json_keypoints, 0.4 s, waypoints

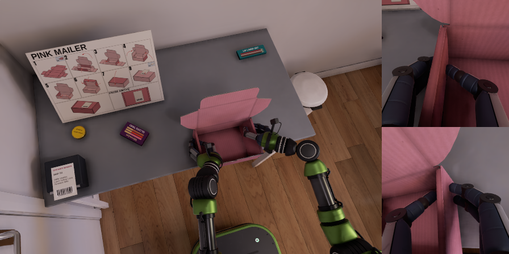R 613 -115 806, 71 19 -68, -4 -95 -30, 21, tips 0 -21 145, 12 14 146, -12 19 146. L 615 104 789, 82 10 -57, 2 -99 -14, 3, tips 0 7 141, 12 -14 148, -12 -12 146. Base. Camera 348 259 1770, 32 -14 -94, -28 -96 5
{"right": {"points": [527.4, -137.0, 887.1, 613.7, -95.1, 812.1, 612.3, -134.1, 799.8], "thumb": [0.0, -21.3, 144.9], "index": [11.5, 13.9, 145.5], "middle": [-11.5, 19.5, 146.0]}, "left": {"points": [517.0, 91.8, 856.6, 615.4, 92.6, 787.0, 614.9, 115.2, 790.3], "thumb": [0.0, 6.7, 140.8], "index": [11.5, -14.3, 147.6], "middle": [-11.5, -12.1, 146.3]}, "base": [0.0, 0.0, 0.000]}

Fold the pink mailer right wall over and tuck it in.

{"right": {"points": [532.4, -107.1, 877.0, 615.0, -99.1, 789.5, 614.1, -122.2, 789.5], "thumb": [0.0, -11.0, 141.7], "index": [11.5, 3.2, 141.2], "middle": [-11.5, 11.2, 143.3]}, "left": {"points": [515.5, 93.7, 849.3, 614.0, 95.2, 780.0, 613.6, 115.3, 782.8], "thumb": [0.0, -11.6, 130.4], "index": [11.5, 1.1, 141.7], "middle": [-11.5, 7.3, 137.3]}, "base": [0.0, 0.1, 0.001]}
